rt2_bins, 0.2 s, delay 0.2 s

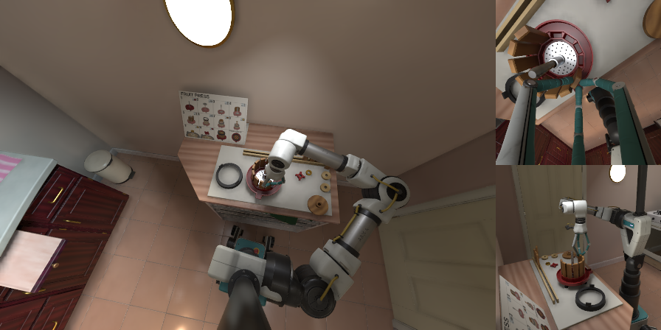R 409 -12 167, 3 3 -100, -88 -47 -4, 12, tips 0 -18 199, 7 6 197, -7 6 197. Base. Camera 102 12 947, 43 13 -90, 28 -96 0

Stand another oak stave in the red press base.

0 155 110 134 128 130 119 197 128 130 129 128 129 129 128 129 129 128 128 128
